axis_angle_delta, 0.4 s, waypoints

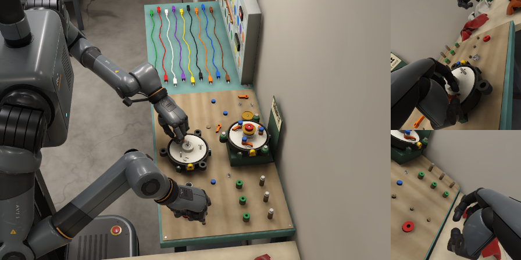R 429 -280 116, 0 0 -100, 100 1 0, 4, tips 18 32 108, 25 61 109, 6 44 75, -13 40 66. L 410 45 48, 13 -16 -98, -65 73 -21, 2, tips 16 -33 107, 25 -60 109, 6 -43 73, -13 -41 65. Base. Camera 367 -922 1148, 7 67 -74, 99 -10 1

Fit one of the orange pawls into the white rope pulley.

right position: 0.0 0.0 0.0; gripper: 0.4; thumb: 0.0 -0.1 0.0; index: 0.0 -0.1 0.0; middle: 0.0 0.0 0.0; ring: 0.0 0.0 0.0
left position: 0.4 -0.1 -0.2; rotation: 0.46 0.24 -0.86 3.5; gripper: 0.2; thumb: 0.0 0.0 0.0; index: 0.0 0.0 0.0; middle: 0.0 0.0 0.1; ring: 0.0 0.0 0.1
base: 0.0 0.0 0.0
